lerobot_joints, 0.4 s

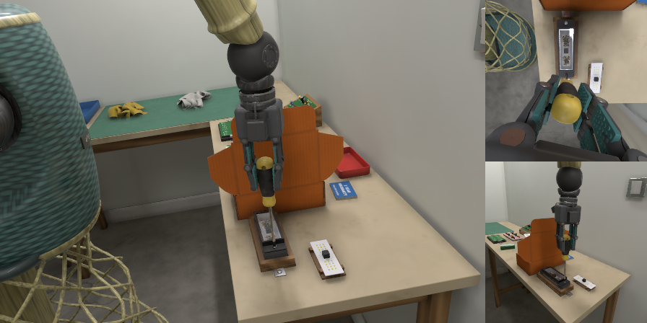R joints 153 9 12 130 -30 -28 143, 558 -169 211, 0 0 -100, 95 -33 0, 31. Torso joints 659. Camera 456 -809 549, 9 90 -42, 98 -15 -12
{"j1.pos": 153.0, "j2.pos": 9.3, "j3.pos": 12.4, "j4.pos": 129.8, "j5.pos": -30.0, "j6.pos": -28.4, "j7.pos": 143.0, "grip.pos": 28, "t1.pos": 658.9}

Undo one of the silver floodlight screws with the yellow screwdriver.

{"j1.pos": 151.6, "j2.pos": 14.8, "j3.pos": 15.6, "j4.pos": 130.1, "j5.pos": -40.9, "j6.pos": -31.4, "j7.pos": 128.1, "grip.pos": 19, "t1.pos": 656.9}
